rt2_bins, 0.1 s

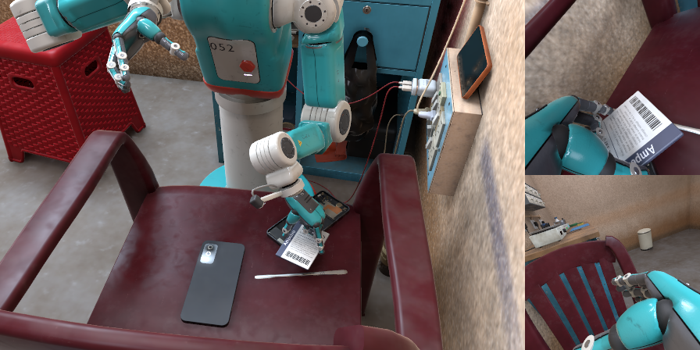R 444 7 825, 57 74 -36, 78 -62 -3, 63, tips 10 -8 81, 14 69 82, 3 70 83, -8 70 80, -19 69 68. L 377 188 471, 20 -5 -98, -28 -96 -1, 41, tips 9 4 82, 10 -65 83, 4 -29 45, -7 -27 40, -14 -26 37. Camera 904 251 1110, -72 -18 -68, -23 97 -1

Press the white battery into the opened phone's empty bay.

0 128 128 128 128 128 128 0 128 128 128 128 128 128 128 128 128 128 128 128 128 128 128 114 127 126 128 128 116 151 128 128 128 128 128 128 128 128 128 128 128 128 128 128 128
